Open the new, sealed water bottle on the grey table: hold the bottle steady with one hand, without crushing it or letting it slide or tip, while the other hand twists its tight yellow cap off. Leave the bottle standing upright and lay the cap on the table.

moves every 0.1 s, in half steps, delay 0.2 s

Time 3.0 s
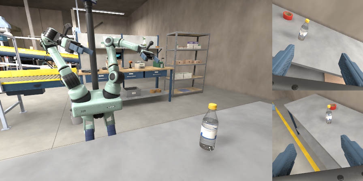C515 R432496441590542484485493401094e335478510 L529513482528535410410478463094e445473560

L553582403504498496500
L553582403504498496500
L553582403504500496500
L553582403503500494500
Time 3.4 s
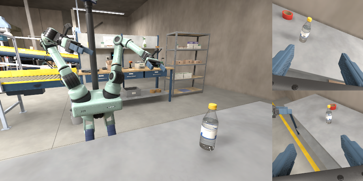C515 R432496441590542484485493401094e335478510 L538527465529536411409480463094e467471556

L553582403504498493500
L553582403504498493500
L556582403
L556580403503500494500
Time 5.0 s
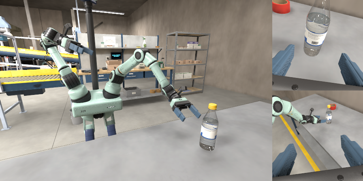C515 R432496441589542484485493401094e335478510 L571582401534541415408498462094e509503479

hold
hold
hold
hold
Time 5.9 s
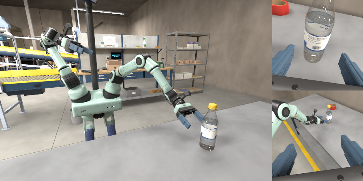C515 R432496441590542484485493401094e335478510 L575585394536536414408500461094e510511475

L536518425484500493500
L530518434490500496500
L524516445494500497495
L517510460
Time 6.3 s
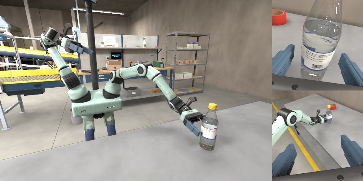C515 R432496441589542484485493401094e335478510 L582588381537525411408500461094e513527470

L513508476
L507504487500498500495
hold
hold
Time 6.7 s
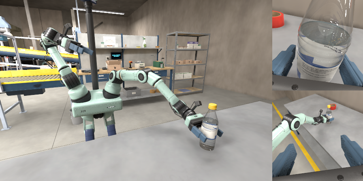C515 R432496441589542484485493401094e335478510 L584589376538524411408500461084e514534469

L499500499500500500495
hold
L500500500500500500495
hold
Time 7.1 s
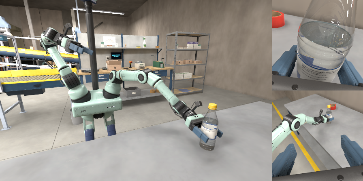C515 R432496441590542484485493401094e335478510 L584589375538524411408500461079e514534468

L500500500500500500495
hold
L500500500500500500495
hold
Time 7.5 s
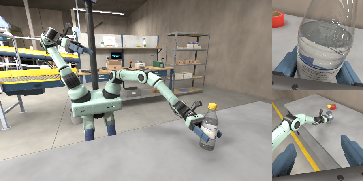C515 R432496441590542484486493401094e335478510 L584589376538524411408500461069e514534468

L500500500500500500495
hold
L500500500500500500495
hold
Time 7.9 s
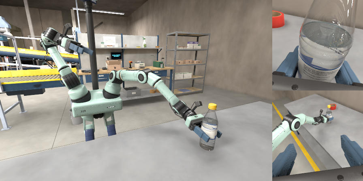C515 R432496441590542484486493401094e335478510 L584589376538524411408500461065e514534468

L500498500
L500490500
L500482500
L500472500e494478497
L499466499497500500505
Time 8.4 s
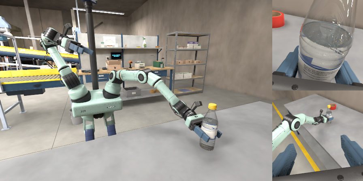C515 R432496440589542484486493401094e335478510 L584589376538525411408500461064e514534469

L499472499
L500484500500500500500
R500500500
hold
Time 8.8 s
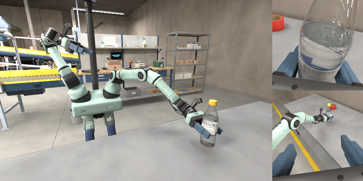C515 R432496440589542484486493401094e335478510 L584585375538524411408500461064e513531468

hold
hold
hold
R511508489497502506500 L480496503500504500500
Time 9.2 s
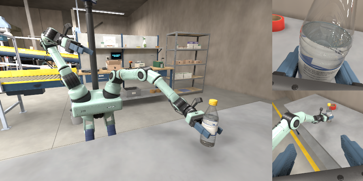C515 R432496440589542484485493401094e335478510 L584584375538524411408500461064e513530468

R523518475493502510500 L456498504500508500500
R538528456490504516500 L424498505500514500500
R548534446489504520500 L401498505500516500500
R553540439486506523500 L380498507500520500500
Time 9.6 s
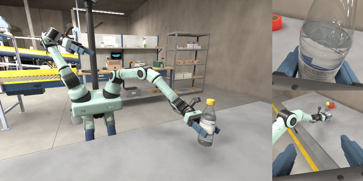C515 R435498437587545482485489402094e338475507 L578584376535524409407500464064e512526468

R555542439486506523500 L367498508500522500500e465440496
R554542441486506523500 L363498509500524500500e465444496
R553542439487506524500 L361498511500524500500
R553542439487504524500 L361498511500524500500
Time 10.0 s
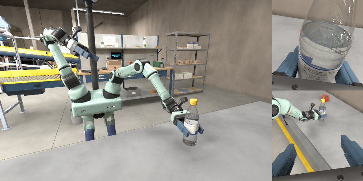C515 R445505426580555475484479404094e347470496 L557584377524524406403500476064e506515468

R554544438486504525500 L360500509500524500500
R553546439486504525500 L360500509500524500500
R551544441487504527500 L359498511499524501500
R551544441489504525500 L360498512499524501500
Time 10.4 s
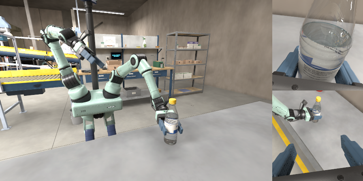C515 R454513416570564469486469406094e356467483 L534584379511524404401501489064e501508468

R551544441489504525500 L360500512500526500500e465476493
R550546439487504524500 L361500511500526500500
R548548441487504524500 L359500511500524500500
R548552444489504525500 L360498512500524500500
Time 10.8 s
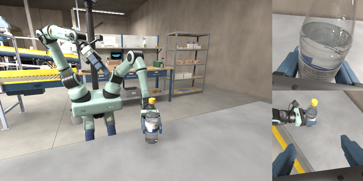C515 R463521406559572463490462408094e362471463 L510584381497524403400500503064e495503467

R545556446489502525500 L363498512500524500500
R536554456491502523500 L371498512500522500500
R526546469493502518500 L381498511501520501500
R514528483 L404498511501516501500
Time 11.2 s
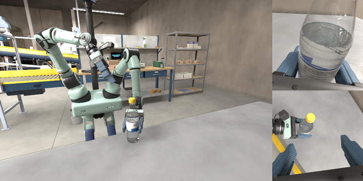C515 R471530397547577458494455411094e373477448 L487584383484524404401500517064e490500466

R507514493497500506500 L428498507500514500500
R500504497 L459498504
L480500503
hold
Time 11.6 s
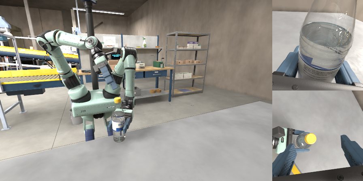C515 R472534394543579456496453412094e377479445 L473584384476524406403500525064e486499465

hold
L500498500
R500502500501500501466 L500500500
R503510497507502507500 L500510500
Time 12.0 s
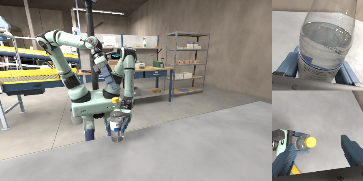C515 R472534394543579456496453412094e377479445 L472584385476524406403500525064e486499465

R509522494517502514500 L500520500
R510534493524502521500 L500526500
R511540492528502526500 L500524500
R507540493531504528500 L500516500
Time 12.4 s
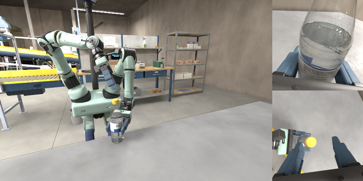C515 R473537393537585462498460409060e381482441 L472587385476524406403500525064e486502463

R507538496531504528500 L500510500
R506538497531504528500
R504540499531504528500
R503542500531504528500
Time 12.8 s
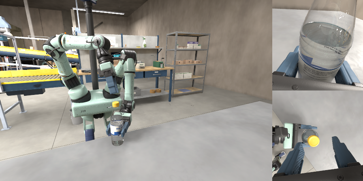C515 R475543392521595478502477403060e393491435 L472589384476524406403500525064e486504462

R501542501528502528485
R499542501524502524500
R497542503518502518500
R499534501511502511500
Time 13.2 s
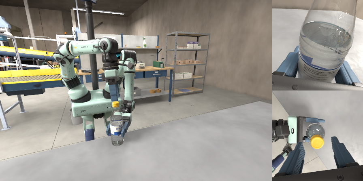C515 R475550392505600495503495400045e407501432 L472589384476524406403500525064e486504462

R499524501
R500512500
hold
hold
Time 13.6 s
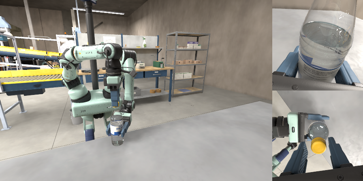C515 R475555393500600500502500400045e410505431 L472589384476524406403500525064e486504462

hold
R500500500500500500460
R500500500500500500460
R500500500500500500460
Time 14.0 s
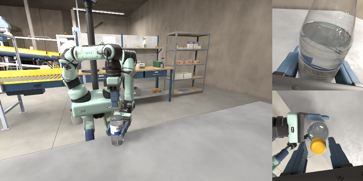C515 R474556393500600500502500400045e410505431 L472589384476524406403500525064e486504462

hold
R501500501501500501470
hold
R501500501500494500500
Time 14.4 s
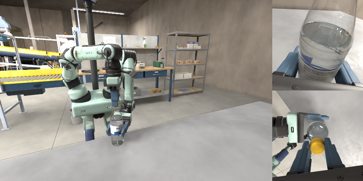C515 R474555393500600500502500400030e410505431 L472589384476524406403500525064e486504462

R500500500501486499500
R500500500501474499500
R500500500501462499500
R501500501500446500500
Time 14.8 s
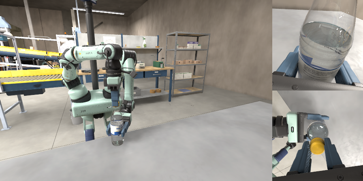C515 R475555392500600500506500400030e410505431 L473589384478524406403500523064e486503462

R500500503500434500500
R500500503501422501500 L497500500499504501505
R499500501501406501500e497512492
R500500500501390501500
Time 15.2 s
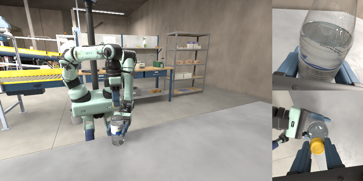C515 R475555393501600500537500407030e410505430 L473589385479524405402501522063e486503462

R500500500500378500500
R500500500500372500500
R500500500500368500500
R500498500500366500500e499514493 L499502499500500500500
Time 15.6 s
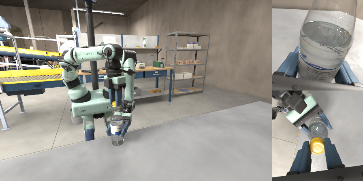C515 R475555393500600500587500451030e410507429 L473589385476524406403500525063e486504462

R500498500500366500500 Le493500496
R500498500503366500500
R500498500503366500500
R501498499501366499500
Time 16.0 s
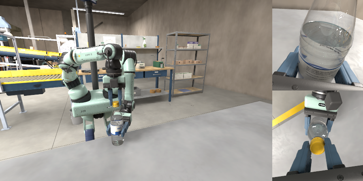C515 R474555393500600500596500528030e409509428 L472589385476524406403500525063e485504461

R501498501501366499500
R500498503500366500500e500512494
R501498501500366500500
R500498500501366499500
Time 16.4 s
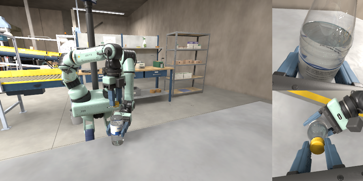C515 R475555393500600500548501588030e410510427 L472589385476524406403500525063e485504461

R500498500501366499500
R500498500503366500500
R501498501500366500500e501512496
R501498501500366500500
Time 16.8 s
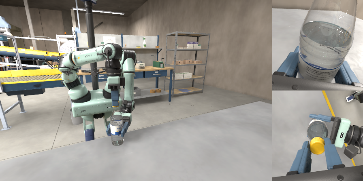C515 R474555393500600500471500596030e409511426 L472589385476524406403500525063e485504461

R501498501500366500500
R500498500503366500500
R500498500503366500500
R500498500500366500500e499510493
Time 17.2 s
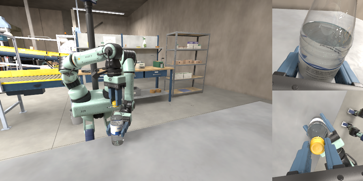C515 R475555393500600499412500547030e410513426 L472589385476524406403500525063e485504462

R500498503500366500500
R500498500500376500500
R500496500503392500500
R500496500500422500500
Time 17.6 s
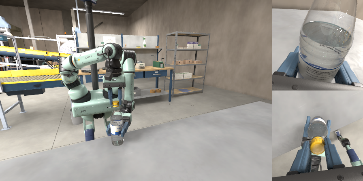C515 R475555393500600499404500471030e410514425 L472589385476524406403500525063e485504462

R500494500500456500500
R500494500
hold
R500498500
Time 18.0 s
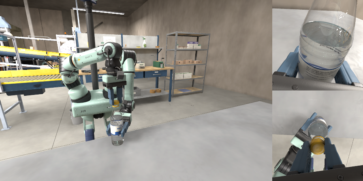C515 R475554393500600500420500440030e410514425 L472589385476524406403500525063e485504462

hold
hold
R500490500
R499480499
R484476493
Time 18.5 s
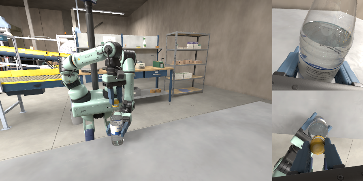C515 R475553393500600500420500440030e410514426 L472589385476524406403500525063e485504462

R465480484500504500500 L500498500
R438492474500508500500 L501488499
R420504467500512500500e421496469 L507476499
R405522461500516500500e404504463 L533468496500496500500
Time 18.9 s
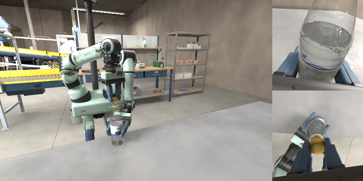C515 R471550391500600500419500441030e406512425 L472589385476524406403500525063e485503462

R401540460500520500500 L559468495500492500500
R404562460501520501500 L593480492500488500500
R411578464501520501500 L616488489500484500500
R427594471503518500500 L627496489500482500500
